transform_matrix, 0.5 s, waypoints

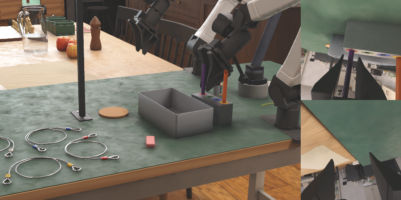R 303 -296 108, 63 5 -78, 0 100 6, 75. L 234 125 83, 77 6 -63, -7 100 1, 30. Camera 858 1437 505, -31 -90 -31, -95 32 2
right matrix: -0.778 0.000 0.628 0.303 0.041 0.998 0.050 -0.296 -0.627 0.065 -0.776 0.108; gripper: 0.075
left matrix: -0.629 -0.071 0.774 0.234 -0.041 0.997 0.058 0.125 -0.776 0.005 -0.630 0.083; gripper: 0.030

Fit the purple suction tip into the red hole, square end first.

right matrix: -0.778 0.000 0.628 0.303 0.041 0.998 0.051 -0.296 -0.627 0.065 -0.776 0.108
left matrix: -0.631 -0.072 0.772 0.208 -0.042 0.997 0.059 0.121 -0.774 0.005 -0.633 0.116
